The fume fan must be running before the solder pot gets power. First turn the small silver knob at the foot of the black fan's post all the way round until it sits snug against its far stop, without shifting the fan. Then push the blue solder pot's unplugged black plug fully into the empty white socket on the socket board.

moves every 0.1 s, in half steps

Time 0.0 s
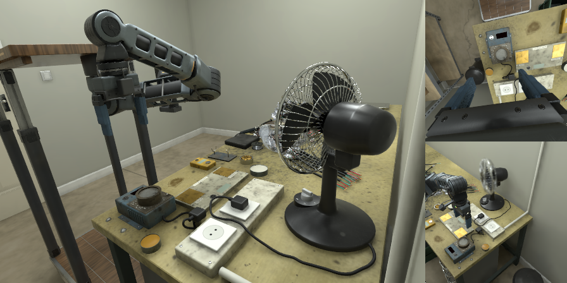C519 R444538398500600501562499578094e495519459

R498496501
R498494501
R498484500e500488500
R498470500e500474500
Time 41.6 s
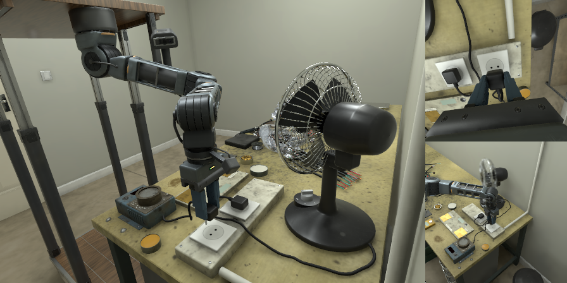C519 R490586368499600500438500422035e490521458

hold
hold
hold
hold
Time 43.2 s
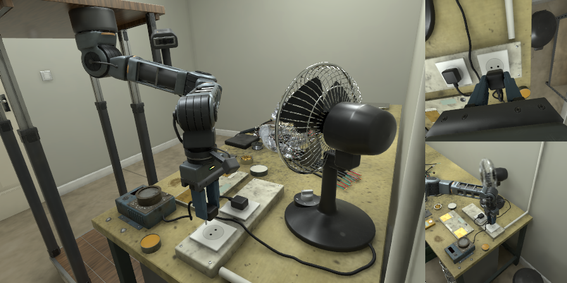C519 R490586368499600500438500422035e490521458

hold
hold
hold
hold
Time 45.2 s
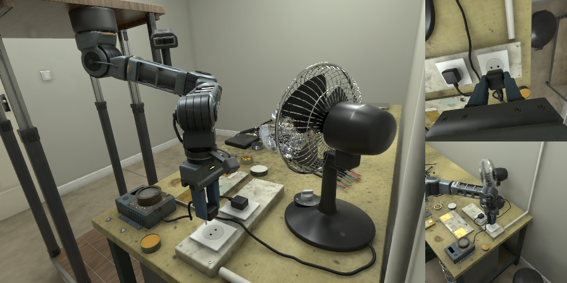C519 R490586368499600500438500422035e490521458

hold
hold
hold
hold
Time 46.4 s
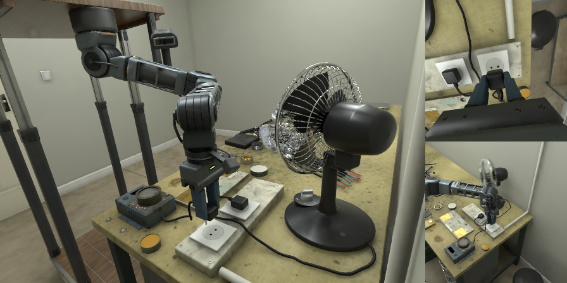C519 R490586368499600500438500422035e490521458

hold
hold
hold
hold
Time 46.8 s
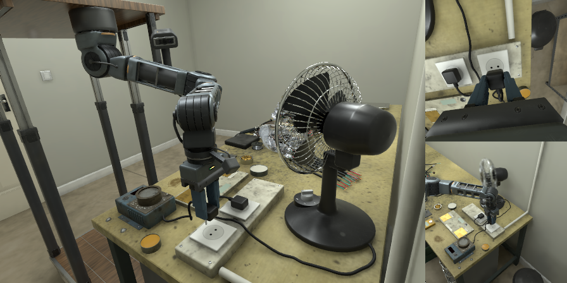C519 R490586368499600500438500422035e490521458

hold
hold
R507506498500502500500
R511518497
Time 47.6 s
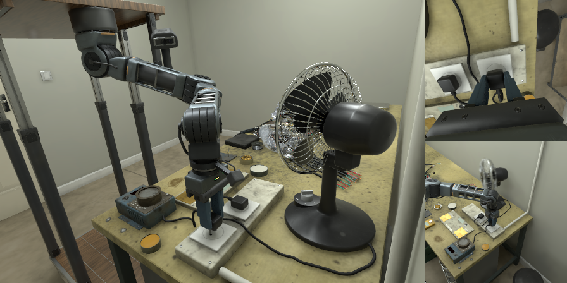C519 R492592367499600500437500422035e489524457

R498512501
R498516501
R498524501
R498528501
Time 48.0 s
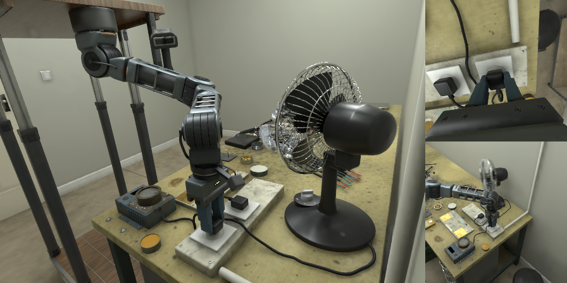C519 R492595367499600500437499422035e488526457

R498532501
R498536501e495510495
R499542504
R499548504
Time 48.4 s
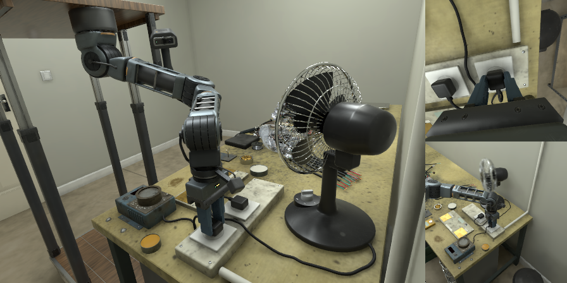C519 R492596367499600499437499422036e488525457

hold
R497536503
R497522503502500500500
R497512503
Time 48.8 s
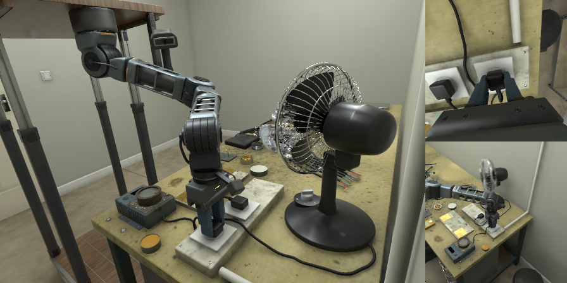C519 R492597367500600499437499422035e488526457

R497500503
R497492503
R497490503
hold
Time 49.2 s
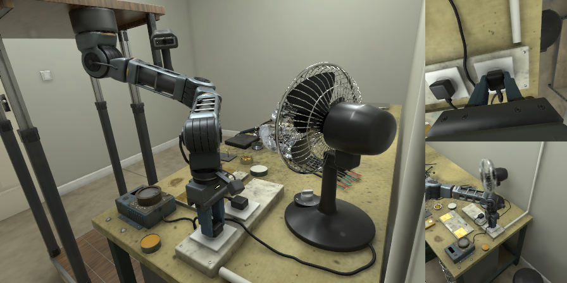C519 R492597367500600499437499422035e488526457

hold
hold
hold
hold
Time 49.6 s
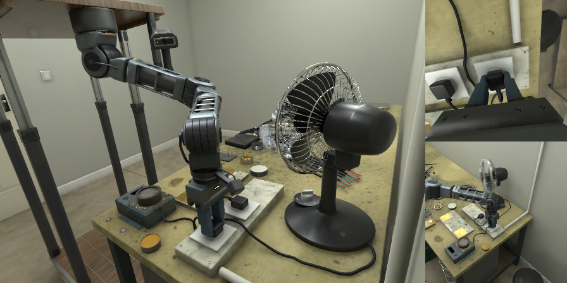C519 R492597367500600499437499422035e488526458

hold
hold
hold
hold
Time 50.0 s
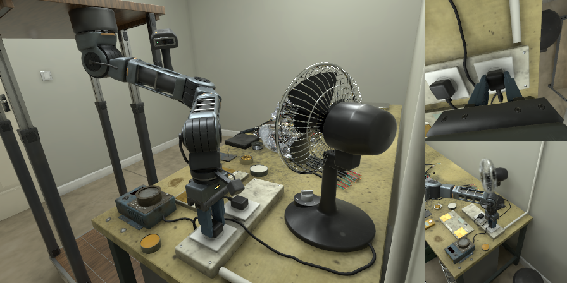C519 R492597367500600499437499422035e488526458

hold
hold
hold
hold
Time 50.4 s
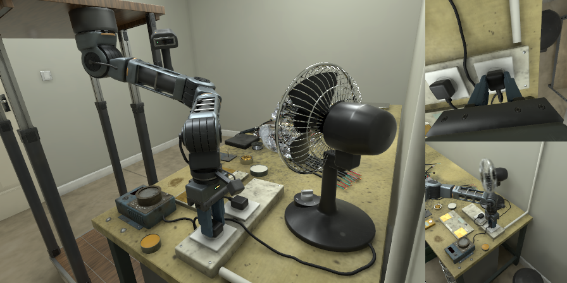C519 R492597367500600499437499422035e488526458

hold
hold
hold
hold
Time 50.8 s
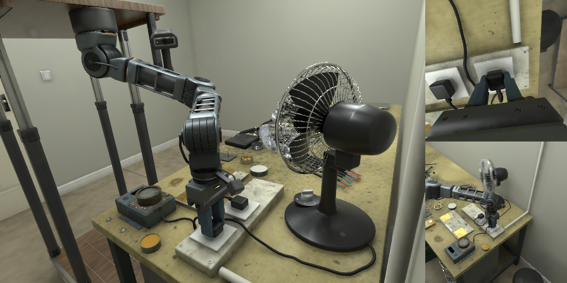C519 R492597367500600499437499422035e488526458

hold
hold
hold
hold
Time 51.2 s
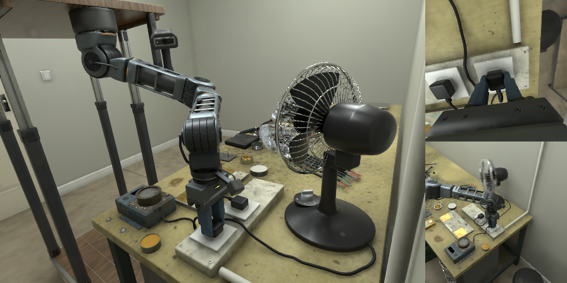C519 R492597367500600499437499422035e488526458

hold
hold
hold
hold
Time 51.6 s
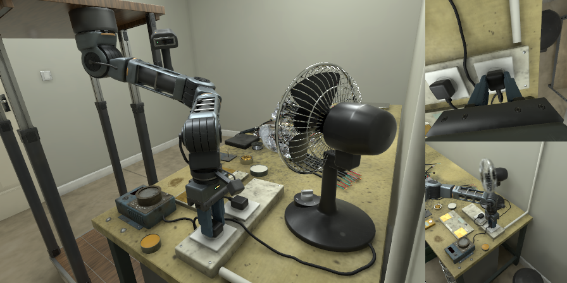C519 R492597367500600499437499422035e488526458

hold
hold
hold
hold
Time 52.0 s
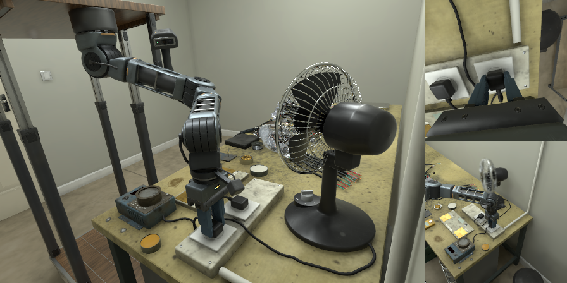C519 R492597367500600499437500422035e488526457

hold
hold
hold
hold
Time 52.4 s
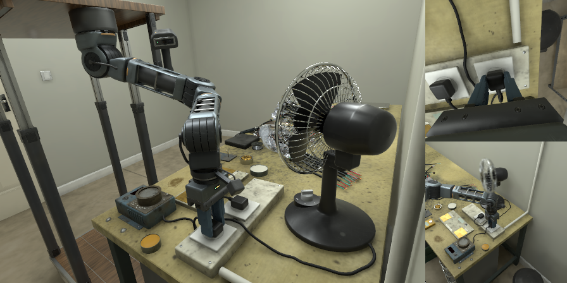C519 R492597367500600499437500422035e488526457

hold
hold
hold
hold
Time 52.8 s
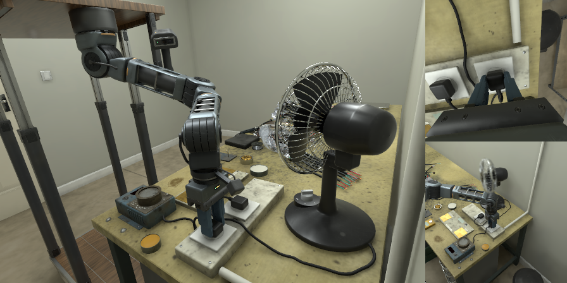C519 R492597367500600499437500422035e488526457

hold
hold
hold
hold
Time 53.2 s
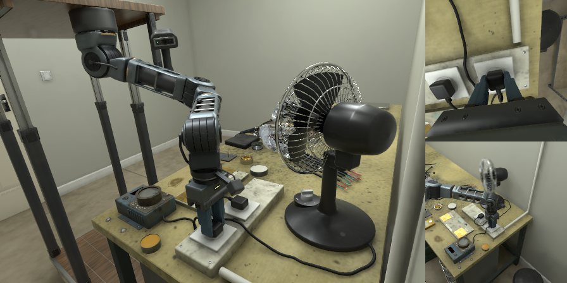C519 R492597367500600499437500422035e488526457

hold
hold
hold
hold
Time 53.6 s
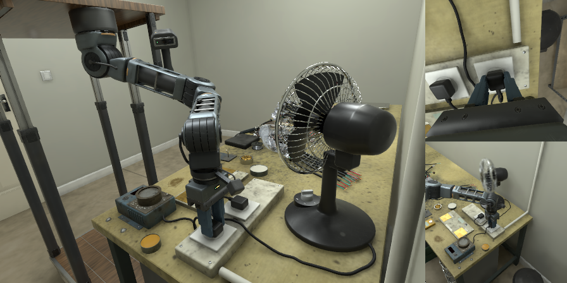C519 R492597367500600499437500422035e488526457

hold
hold
hold
hold
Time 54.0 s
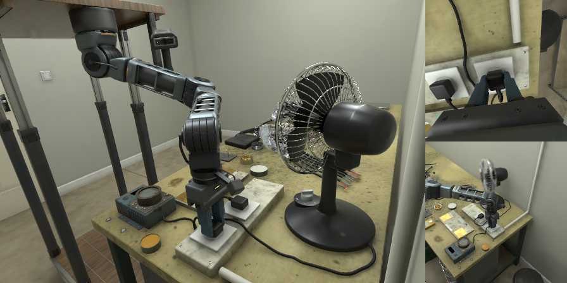C519 R492597367500600499437500422035e488526457

hold
hold
hold
hold
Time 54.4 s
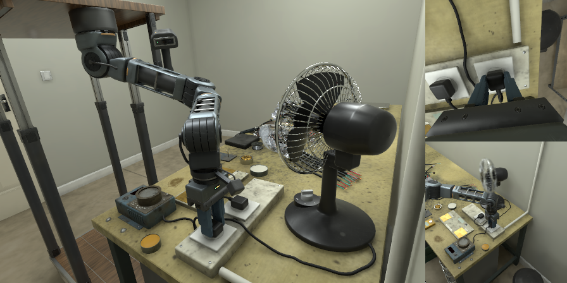C519 R492597367500600499437500422035e488526457

hold
hold
R497490503504500501518
hold
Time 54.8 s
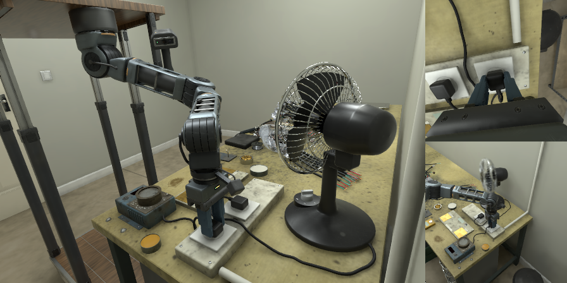C519 R492597367500600500437500422035e488526457

hold
hold
hold
hold
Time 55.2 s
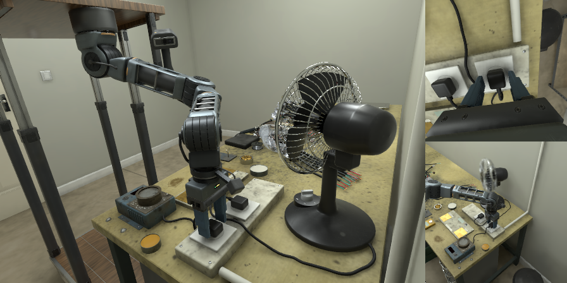C519 R492596367500600501437500422053e488526457

R498492500
R498472500
R497450503
R496432509
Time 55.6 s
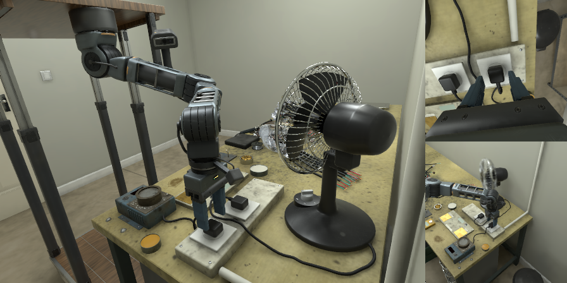C519 R492589368500600501437501422053e489523457

R493424513
R489426518e516468519
R488434522e515468520
R489448520e512476518
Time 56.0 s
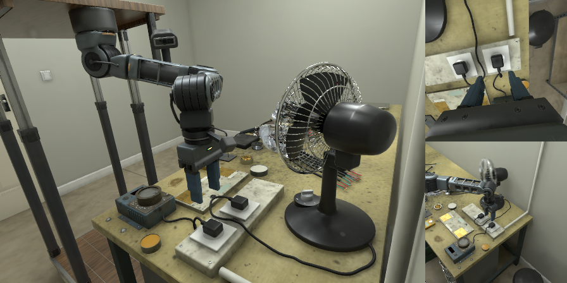C519 R490574371500600501437501422053e493517461

R492462516
R494480509
hold
hold
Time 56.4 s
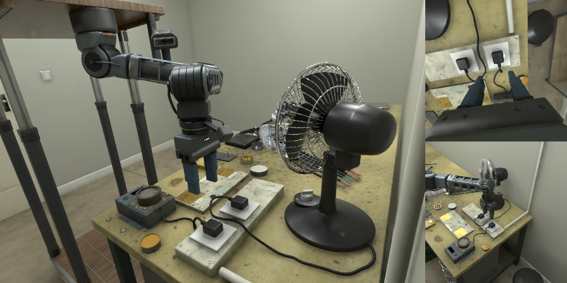C519 R489571373500600501437501422053e494515463

hold
hold
hold
hold
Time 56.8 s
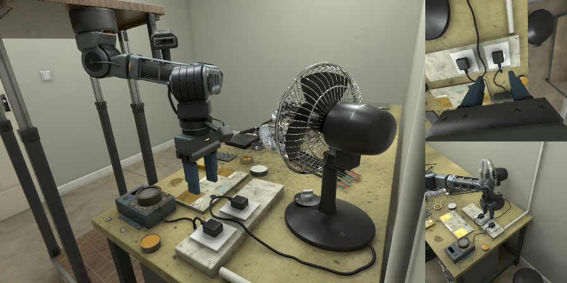C519 R489571373500600501437501422053e494515463

hold
hold
hold
hold
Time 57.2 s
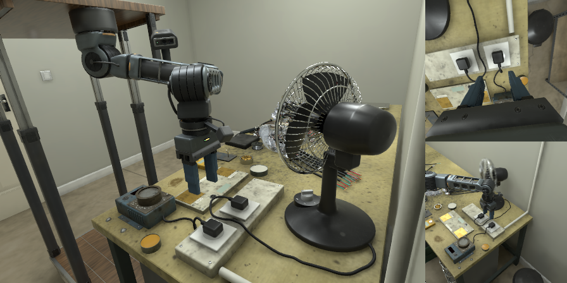C519 R489571373500600501437501422053e494515463

hold
hold
hold
hold
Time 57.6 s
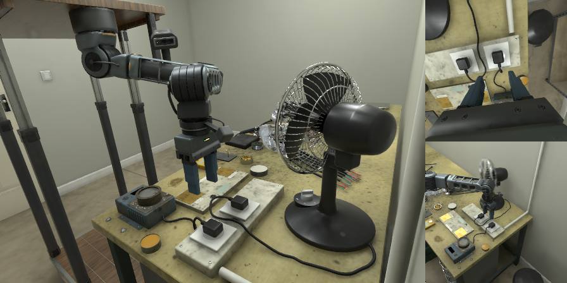C519 R489571373500600501437501422053e494515463

hold
hold
hold
hold
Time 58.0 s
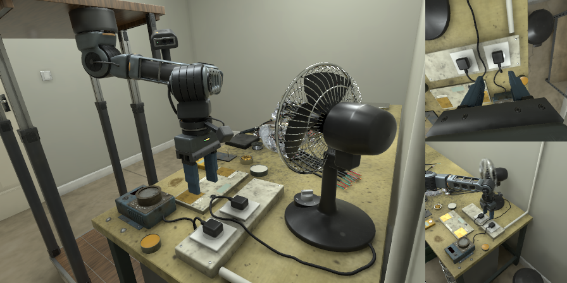C519 R489571373500600501437501422053e494515463

hold
hold
hold
hold
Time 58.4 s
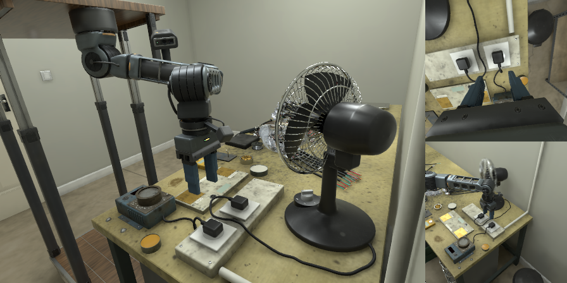C519 R489571373500600501437501422053e494515463

hold
hold
hold
hold
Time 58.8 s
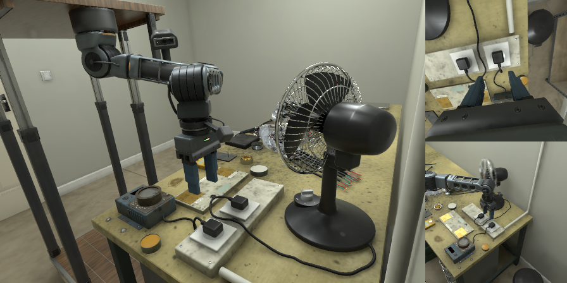C519 R489571373500600501437501422053e494515463

hold
hold
hold
hold
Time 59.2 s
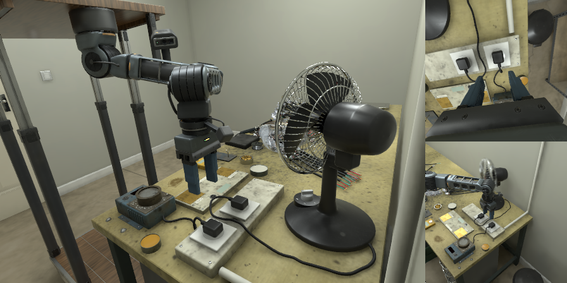C519 R489571373500600501437501422053e494515463

hold
hold
hold
hold
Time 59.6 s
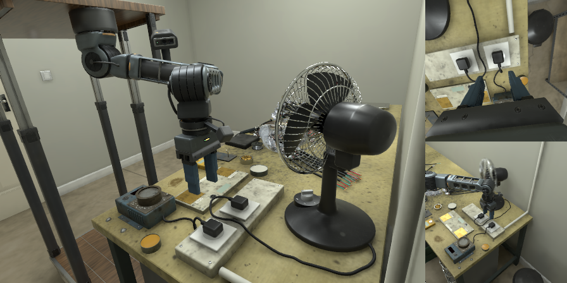C519 R489571373500600501437501422053e494515463

hold
hold
hold
hold
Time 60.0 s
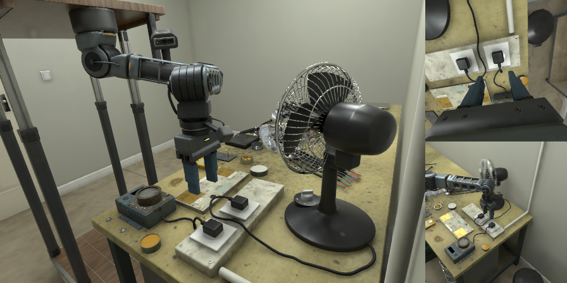C519 R489571373500600501437501422053e494515463

done
